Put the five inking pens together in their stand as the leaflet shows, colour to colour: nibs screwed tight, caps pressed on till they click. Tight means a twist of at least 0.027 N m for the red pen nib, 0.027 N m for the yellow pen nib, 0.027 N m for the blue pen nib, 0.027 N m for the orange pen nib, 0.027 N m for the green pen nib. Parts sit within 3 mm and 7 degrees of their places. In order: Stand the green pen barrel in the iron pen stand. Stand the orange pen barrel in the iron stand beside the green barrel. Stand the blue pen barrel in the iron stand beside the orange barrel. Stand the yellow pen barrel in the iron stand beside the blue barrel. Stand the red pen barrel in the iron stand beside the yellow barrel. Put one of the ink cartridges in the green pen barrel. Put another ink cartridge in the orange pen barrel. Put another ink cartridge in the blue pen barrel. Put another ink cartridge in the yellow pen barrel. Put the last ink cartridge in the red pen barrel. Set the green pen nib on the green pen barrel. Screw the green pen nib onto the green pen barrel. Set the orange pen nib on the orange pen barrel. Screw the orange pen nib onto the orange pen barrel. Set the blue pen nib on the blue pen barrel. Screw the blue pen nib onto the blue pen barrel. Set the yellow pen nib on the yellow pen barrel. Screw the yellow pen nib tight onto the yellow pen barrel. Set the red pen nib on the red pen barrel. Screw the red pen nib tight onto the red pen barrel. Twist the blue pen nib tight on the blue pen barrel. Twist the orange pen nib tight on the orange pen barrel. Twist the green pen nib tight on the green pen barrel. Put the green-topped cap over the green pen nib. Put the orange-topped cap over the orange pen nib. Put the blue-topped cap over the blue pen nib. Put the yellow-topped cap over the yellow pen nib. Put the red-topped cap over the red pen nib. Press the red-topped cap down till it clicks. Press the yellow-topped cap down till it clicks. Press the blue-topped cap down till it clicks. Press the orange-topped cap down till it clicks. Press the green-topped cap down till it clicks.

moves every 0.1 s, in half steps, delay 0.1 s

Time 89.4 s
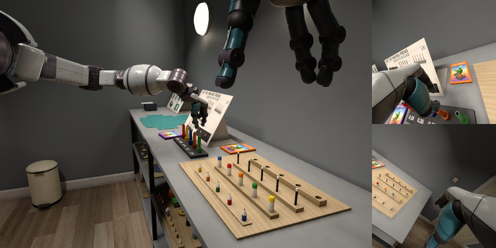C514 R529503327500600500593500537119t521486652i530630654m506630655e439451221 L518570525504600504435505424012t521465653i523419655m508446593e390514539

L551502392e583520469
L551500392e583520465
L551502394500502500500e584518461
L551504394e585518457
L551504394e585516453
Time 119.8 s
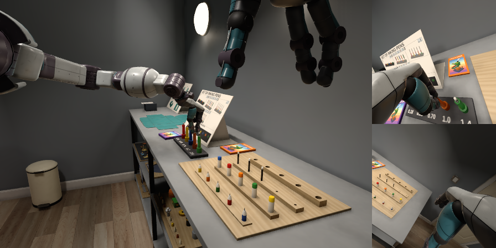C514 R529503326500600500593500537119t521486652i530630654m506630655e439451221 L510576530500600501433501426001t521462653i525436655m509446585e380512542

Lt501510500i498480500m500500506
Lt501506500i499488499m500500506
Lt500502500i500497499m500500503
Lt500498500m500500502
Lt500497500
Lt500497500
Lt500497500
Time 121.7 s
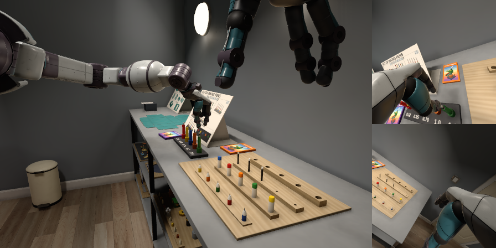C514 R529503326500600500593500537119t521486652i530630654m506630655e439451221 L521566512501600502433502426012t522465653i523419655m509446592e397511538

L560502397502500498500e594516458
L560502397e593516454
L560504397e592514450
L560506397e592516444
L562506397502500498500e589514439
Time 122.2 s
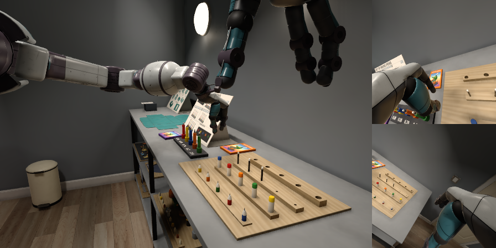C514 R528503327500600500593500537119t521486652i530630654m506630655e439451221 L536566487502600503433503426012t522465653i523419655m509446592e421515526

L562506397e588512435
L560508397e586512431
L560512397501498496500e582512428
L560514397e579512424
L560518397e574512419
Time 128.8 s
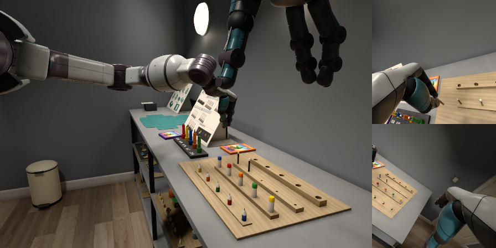C514 R529503327500600500593500537119t521486652i530630654m506630655e439451221 L537557486505600505433507426000t522458654i525436655m509444579e417511529

L444492599e411486546
L444492601e410486542
L442494601e410486538
L442496601e411486534
L442496601e411484530
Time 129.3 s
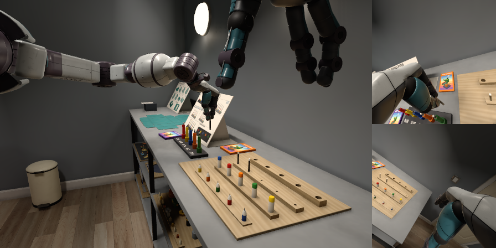C514 R529503326500600500593500537119t521486652i530630654m506630655e439451221 L523555512505600505433507426000t522458653i525436655m509444579e395507539

L442498599e414484525
L442500599e414486521
L444502597e421486516
L452508584e432490511
L463512566e449492507
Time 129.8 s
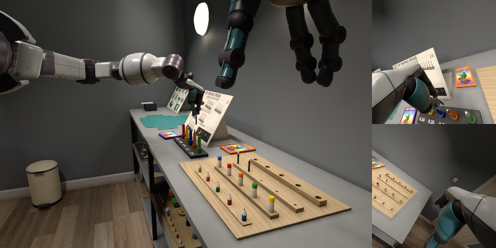C514 R528503327500600500593500537119t521486652i530630654m506630655e439451221 L509555536504600505433507426000t522458653i525436655m509444579e374504544

L476518541
L487520522
L497512510
L500510502
hold
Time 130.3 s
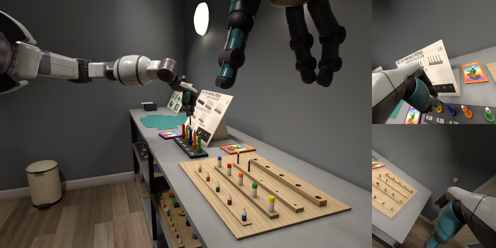C514 R529503326500600500593500537119t521486652i530630654m506630655e439451221 L505558544505600505433507426000t522458653i525436655m509444579e369504545

hold
hold
hold
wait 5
L502502502500500502500
L505504505499500504500
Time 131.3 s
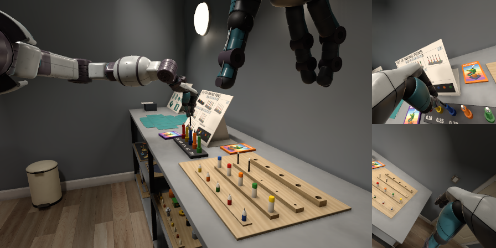C514 R528503326500600500593500537119t521486652i530630654m506630655e439451221 L505559544504600505433507426000t522458653i525436655m509444579e370504544

L507508505497500504500
L503510505
L500512502
L498512500
L500512500
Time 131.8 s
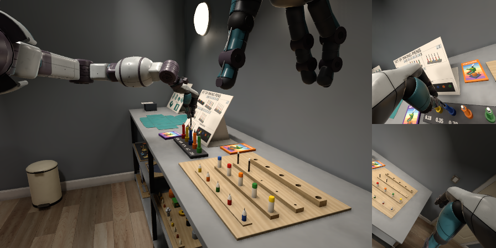C514 R529503327500600500593500537119t521486652i530630654m506630655e439451221 L505561545503600504433505426000t522458653i525436655m509444579e371505544

L500510500
hold
L500506500
L500506500
L500508500
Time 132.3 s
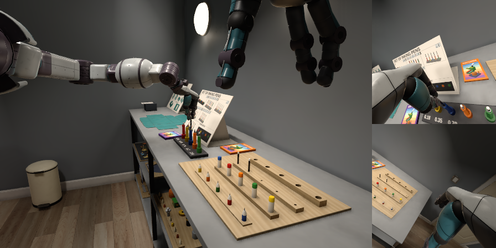C514 R529503326500600500593500537119t521486652i530630654m506630655e439451221 L505563545503600504433505426000t522458653i525436655m509444579e371506544

hold
L500502500
hold
hold
L500500500
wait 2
L500514500
L500528500
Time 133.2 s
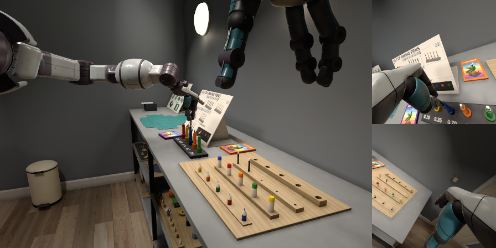C514 R529503326500600500593500537119t521486652i530630654m506630655e439451221 L505564545503600504433505426000t522458653i525436655m509444579e371506544

L500544500
L500546500
L500546500
L500536500e504506499
L500522500
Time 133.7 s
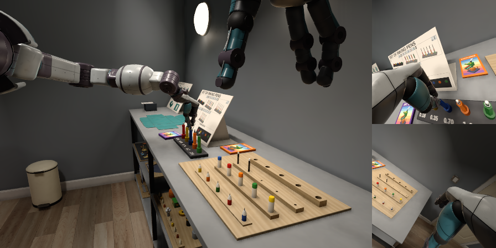C514 R529503327500600500593500537119t521486652i530630654m506630655e439451221 L506574545503600504433505426000t522458653i525436655m509444579e372510543

hold
L500500500
hold
hold
Lt501494499i500502500
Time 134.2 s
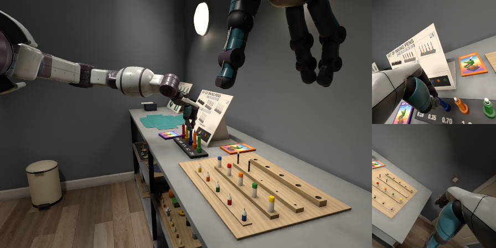C514 R528503326500600500593500537119t521486652i530630654m506630655e439451221 L505576545503600504433505426000t522458653i525436655m509444579e372509543

Lt500501500i500499500
hold
hold
Lt500501500i500500501
Lt500501500
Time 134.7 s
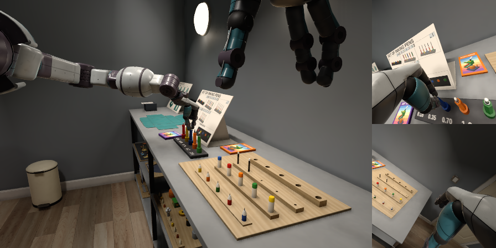C514 R529503326500600500593500537119t521486652i530630654m506630655e439451221 L505576545503600504433505426000t522459654i525434655m509444579e372509543

Lt500505500i499496501m500500501
Lt500507500i498488501m500501506
Lt500509500i498483501m500502509
Li498484500m500502509
Lt500503500i499490499m500500507
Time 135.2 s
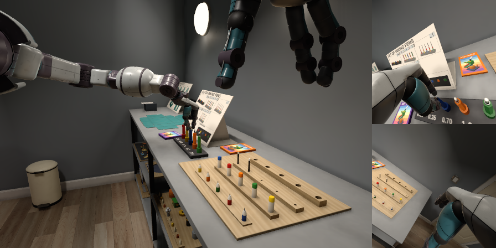C514 R529503326500600500593500537119t521486652i530630654m506630655e439451221 L505576545503600504433505426013t522467654i523422657m509446586e372509544

Lt500500499i500499498m500500503
Lt500498500m500500503
Lt500498500
Lt500497500
Lt500497500
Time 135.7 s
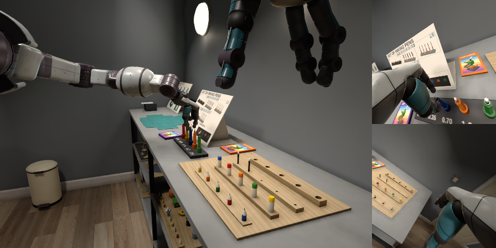C514 R529503326500600500593500537119t521486652i530630654m506630655e439451221 L505576545503600504433505426012t522465653i523419655m509446592e372509544

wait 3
L500484500
L500468498
L505454491
L513454476
L533462448
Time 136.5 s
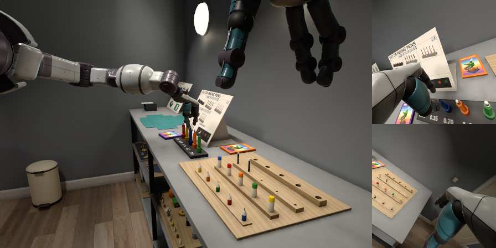C514 R528503327500600500593500537119t521486652i530630654m506630655e439451221 L506570544503600504433505426012t522465653i523419655m509446592e373508544

L549478422e564504491
L559492405e579510484
L562496401502500500500e583512481
L560500399e586518475
L560502399e587518471
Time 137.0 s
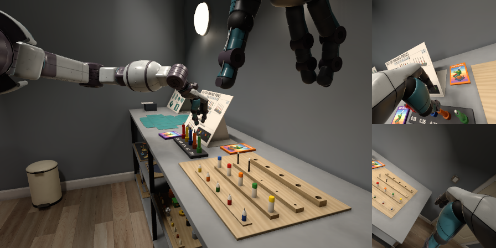C514 R529503326500600500593500537119t521486652i530630654m506630655e439451221 L519565523503600505433505426012t522465653i523419655m509446592e391511540

L560500401e587516467
L560504399e588516463
L560506399500500498500e588518459
L562506399e587516455
L560508401e588516449
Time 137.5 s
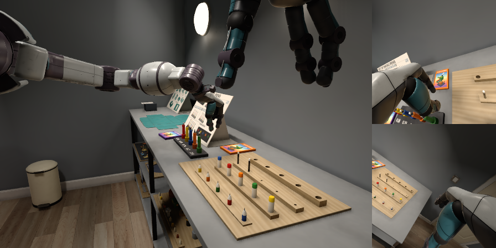C514 R529503327500600500593500537119t521486652i530630654m506630655e439451221 L534566498504600505433506426012t522465653i523419655m509446592e413515530

L560508401e586514445
L560512401e585516441
L560516401e581516438
L560520401e578516434
L557524407500500498500e572516433
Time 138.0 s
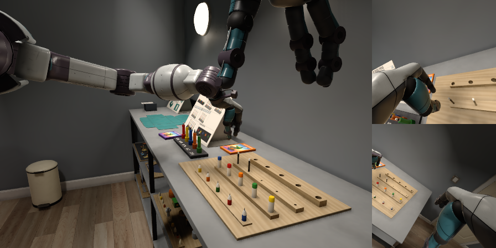C514 R529503326500600500593500537119t521486652i530630654m506630655e439451221 L549569473503600505433506426012t522465653i523419655m509446592e434518515

L547530422e556518441
L534536442e541520453
L521532466
L510526483
L503518496
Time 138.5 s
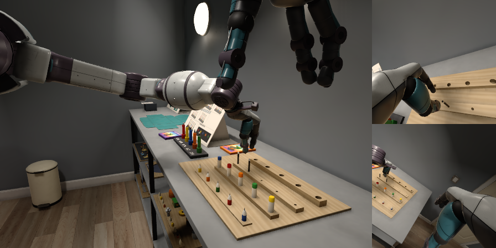C514 R529503326500600500593500537119t521486652i530630654m506630655e439451221 L558577458504600505433506426012t522465653i523419655m509446592e444523504

L500512498
hold
hold
hold
hold
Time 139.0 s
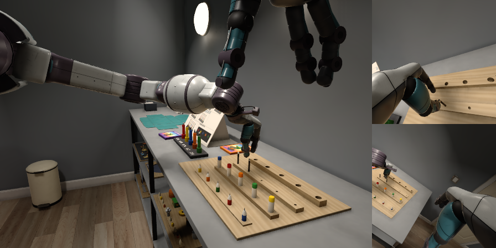C514 R529503327500600500593500537119t521486652i530630654m506630655e439451221 L558579457504600505433506426012t522465653i523419655m509446592e444524504

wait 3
L500512500502500498500
L500526502
L498536500
L500532500
L500526500
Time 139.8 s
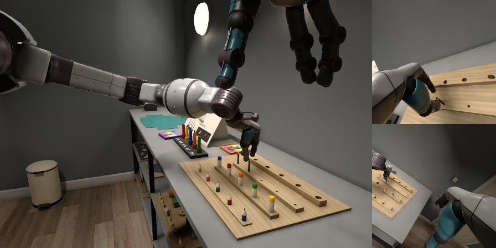C514 R529503327500600500593500537119t521486652i530630654m506630655e439451221 L558584457505600506433507426012t522465653i523419655m509446592e443527503

L500518502e500502498
L500510500
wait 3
L500500500
hold
hold
Lt499497500i500503500
Lt500495500i501505500
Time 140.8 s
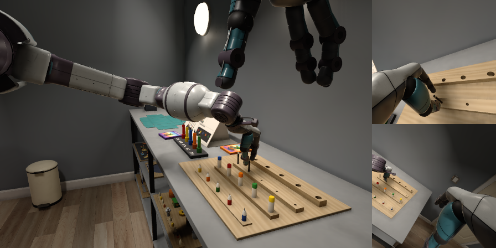C514 R529503326500600500593500537119t521486652i530630654m506630655e439451221 L558587457505600506433508426011t522464653i523419655m509446592e443527503

Lt500495500i501505500
Lt500495500i501505500
Lt499495500i500505500
Lt500495500i500505500
Lt500495500i500505500
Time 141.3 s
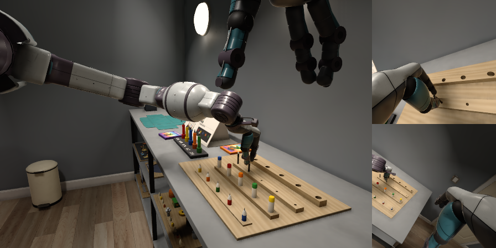C514 R529503326500600500593500537119t521486652i530630654m506630655e439451221 L558587457505600506433508426000t521456653i524428655m509446593e443527503

Lt500495500i501505500
Lt500495500i501505500
Lt500497499i500503499
Lt501494497i501506497m500500497
Lt501492497i501508497m500501496
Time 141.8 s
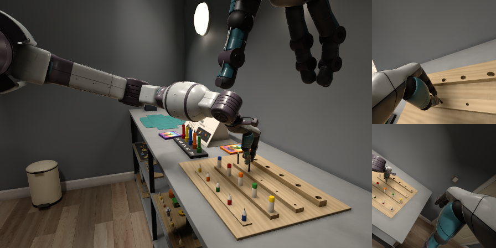C514 R528503326500600500593500537119t521486652i530630654m506630655e439451221 L558587457505600506433508426000t521453653i524431655m509446592e443527503

Lm500500496
Li501508498m500500496
Lm500500496
Lm500500496
hold
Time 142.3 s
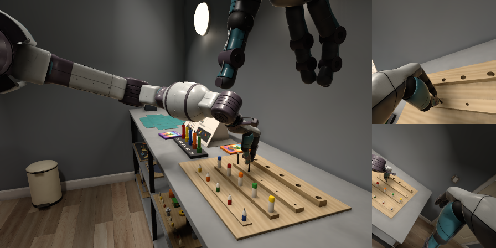C514 R529503326500600500593500537119t521486652i530630654m506630655e439451221 L558587457505600506433508426000t521453653i524431655m509446585e443527503

L500498500m500500496
L500484500
L500464502m500500497
L495438507m500499498
L487422520e493462525
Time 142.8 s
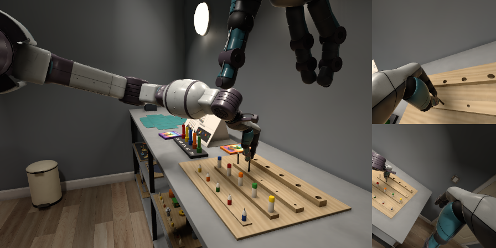C514 R529503326500600500593500537119t521486652i530630654m506630655e439451221 L558581458505600506433508426000t521453653i524431655m509446580e443525504

L474420545m500498498e474456545
L458428571e456460559
L447444590e436470568
L444456597e428474569
L442466601e420478566
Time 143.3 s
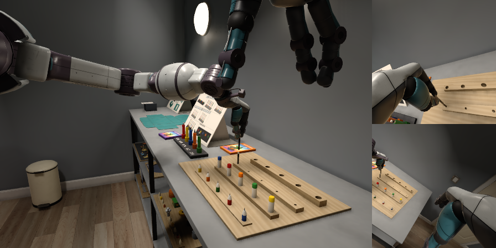C514 R528503327500600500593500537119t521486652i530630654m506630655e439451221 L548564475505600506433508426000t521453653i524431655m509444578e431516518

L442472601e417480561
L442478603e413482559
L440484601e412482555
L439484605e410482550
L442482603e409480544
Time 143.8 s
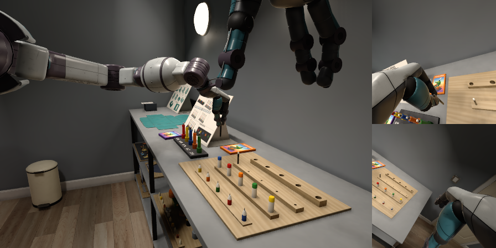C514 R529503326500600500593500537119t521486652i530630654m506630655e439451221 L533558501505600506433508426000t521453653i524431655m509444578e409511533

L439486605e410482540
L440486603e408482536
L440490603e411482530
L441490605e412482526
L439492605e412482522
